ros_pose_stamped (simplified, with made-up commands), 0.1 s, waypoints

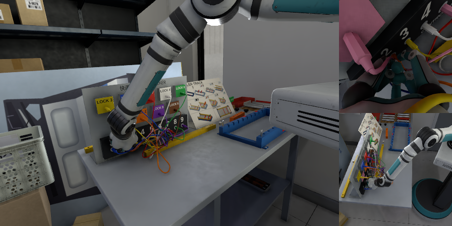R 599 533 61, 74 4 -67, -65 -17 -74, 26, tips 0 17 120, 13 3 143, -15 -21 74, 13 -14 97, -11 4 143. Base. Camera -130 504 386, 94 -23 -27, -26 -96 -7
pose: {position: {x: 0.5987, y: 0.5335, z: 0.0606}, orientation: {x: -0.704, y: 0.582, z: -0.299, w: 0.276}}
gripper: {position: 0.0260}
thumb: {thumb_x: 0.0000, thumb_y: 0.0173, thumb_z: 0.1203}
index: {index_x: 0.0127, index_y: 0.0035, index_z: 0.1430}
middle: {middle_x: -0.0151, middle_y: -0.0213, middle_z: 0.0742}
ring: {ring_x: 0.0131, ring_y: -0.0145, ring_z: 0.0967}
little: {little_x: -0.0110, little_y: 0.0044, little_z: 0.1426}
base: {forward: 0.0000, left: 0.0000, turn_left: 0.000}

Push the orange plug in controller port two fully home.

pose: {position: {x: 0.6056, y: 0.5358, z: 0.0626}, orientation: {x: -0.707, y: 0.578, z: -0.300, w: 0.276}}
gripper: {position: 0.0323}
thumb: {thumb_x: 0.0000, thumb_y: 0.0281, thumb_z: 0.1026}
index: {index_x: -0.0034, index_y: 0.0012, index_z: 0.1342}
middle: {middle_x: -0.0133, middle_y: -0.0190, middle_z: 0.0891}
ring: {ring_x: 0.0127, ring_y: -0.0167, ring_z: 0.0928}
little: {little_x: 0.0048, little_y: 0.0004, little_z: 0.1342}
base: {forward: 0.0001, left: -0.0001, turn_left: 0.000}
